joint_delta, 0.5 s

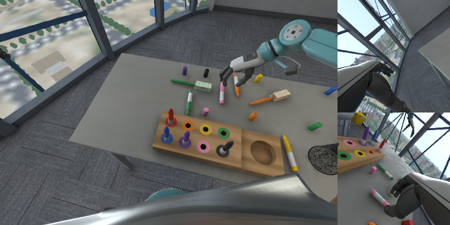R joints 70 65 -70 86 112 -61 -62, 508 -326 77, -2 3 -100, 33 94 2, 34, tips 15 22 124, 21 71 126, 4 72 125. L joints 41 57 -4 104 60 -78 6, 560 410 220, 14 -3 -99, -98 17 -14, 96, tips 15 12 123, 21 -106 124, 4 -106 125. Torso joints 239. Base. Head -10 60. Camera 163 -12 526, 50 -9 -86, -18 -98 0

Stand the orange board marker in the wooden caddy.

R437554528508483612351501t500501500i500499500m500499500 B500500500
